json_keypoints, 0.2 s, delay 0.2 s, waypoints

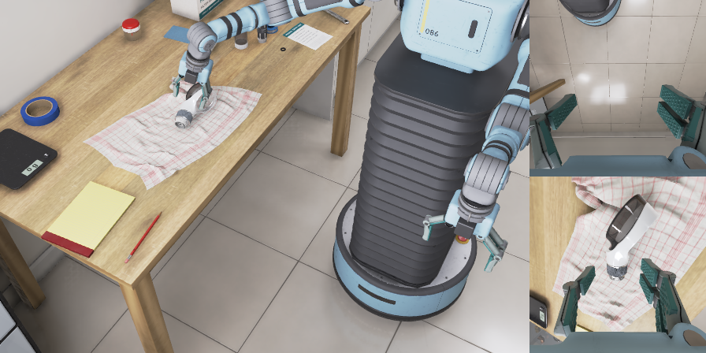R 324 -642 852, 3 -28 -96, -29 92 -28, 72. L 552 212 961, 0 0 -100, 0 100 0, 120. Camera 1335 249 1946, -57 -36 -74, -51 86 -2
{"right": {"points": [320.4, -607.7, 967.1, 337.4, -684.0, 864.9, 310.6, -599.3, 839.1]}, "left": {"points": [551.8, 212.1, 1081.1, 551.9, 282.1, 961.1, 551.8, 142.1, 961.1]}}

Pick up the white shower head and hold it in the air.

{"right": {"points": [325.2, -633.7, 893.8, 335.4, -705.3, 788.8, 312.1, -624.9, 767.3]}, "left": {"points": [552.1, 211.7, 1080.8, 552.1, 281.7, 960.8, 552.1, 141.7, 960.8]}}
